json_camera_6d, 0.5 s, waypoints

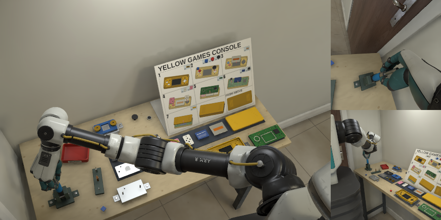R -356 232 1123, -4 60 80, -31 76 -58, 9, tips 14 34 124, 24 58 125, 7 59 125, -10 43 56, -22 42 51. Base. Camera 1993, 4 -59 -80
{"arm": {"position": [-0.356, 0.232, 1.123], "rotation": [0.950, 0.271, -0.157, -0.311, 0.756, -0.576], "gripper": 0.009, "thumb": [0.014, 0.034, 0.124], "index": [0.024, 0.058, 0.125], "middle": [0.007, 0.059, 0.125], "ring": [-0.010, 0.043, 0.056], "little": [-0.022, 0.042, 0.051]}, "base": [0.000, 0.000, 0.000]}

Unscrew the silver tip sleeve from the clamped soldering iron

{"arm": {"position": [-0.357, 0.233, 1.123], "rotation": [0.571, 0.671, -0.472, -0.820, 0.443, -0.362], "gripper": 0.027, "thumb": [0.014, 0.025, 0.124], "index": [0.024, 0.068, 0.125], "middle": [0.007, 0.066, 0.125], "ring": [-0.010, 0.042, 0.060], "little": [-0.022, 0.041, 0.055]}, "base": [0.000, 0.000, 0.000]}
